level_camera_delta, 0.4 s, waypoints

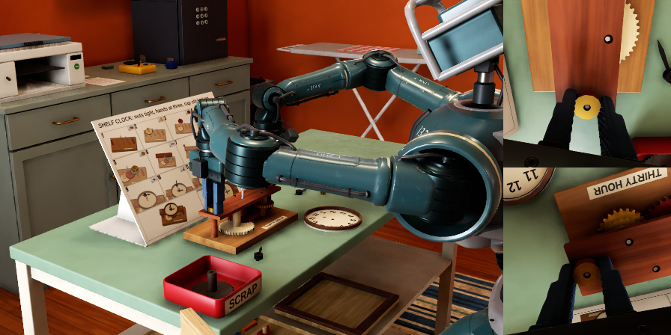R 38 513 1509, 0 100 0, -63 0 -78, 24. L -85 512 1338, 0 100 0, 66 0 -75, 23. Base. Camera 604, 0 30 95, 100 0 0

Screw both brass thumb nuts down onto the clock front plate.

R501501500500601500476 L500500501500601500477 B500500500
